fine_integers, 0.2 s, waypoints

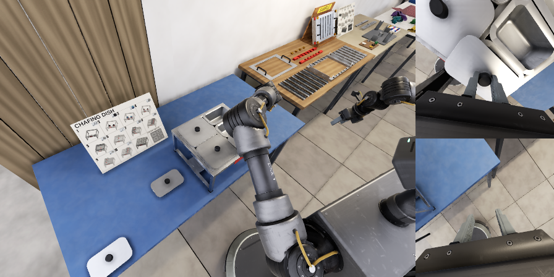R 436 -439 303, 30 -5 -95, -17 -98 0, 48. L 578 30 252, 0 0 -100, 70 -72 0, 27. Base. Camera 119 509 987, 54 -31 -78, -42 -90 7
43608,-43924,30299,30664,-2674,4793,4784,57801,3038,25156,-29094,-11792,-70,2670,0,0,0

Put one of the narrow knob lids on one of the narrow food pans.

43645,-44012,30237,30676,-2673,4786,4784,59537,1229,23038,-29062,-11919,-81,1310,0,-1,0
